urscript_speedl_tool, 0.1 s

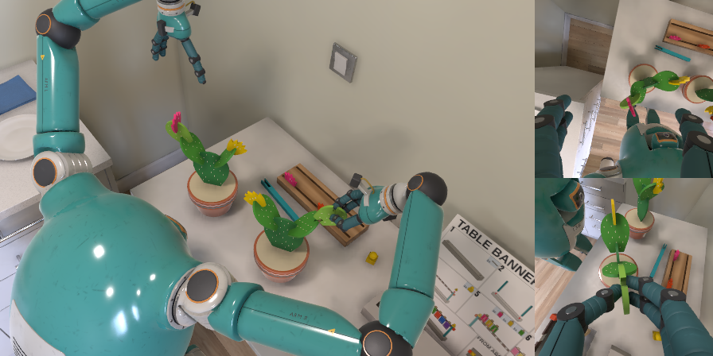R 189 823 584, -55 77 31, 43 -6 90, 0, tips 0 -9 145, 12 8 147, -12 9 146. L -188 677 916, 0 100 0, 78 0 -63, 126, tips 0 75 145, 12 -74 147, -12 -74 147. Base. Camera 1137, 3 77 64, 100 -4 0

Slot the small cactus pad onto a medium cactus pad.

speedl(in_tool([-0.006, -0.010, 0.056, 0.00, 0.00, 0.00]), a=5) # right
rq_move(255) # right
set_thumb([0.000, 0.000, 0.000]) # right
set_index([0.000, 0.000, 0.000]) # right
set_middle([0.000, 0.000, 0.000]) # right
speedl(in_tool([0.000, 0.000, 0.000, 0.00, 0.00, 0.00]), a=5) # left
rq_move(0) # left
set_thumb([0.000, 0.000, 0.000]) # left
set_index([0.000, 0.000, 0.000]) # left
set_middle([0.000, 0.000, 0.000]) # left
set_base([0.000, 0.000, 0.00])
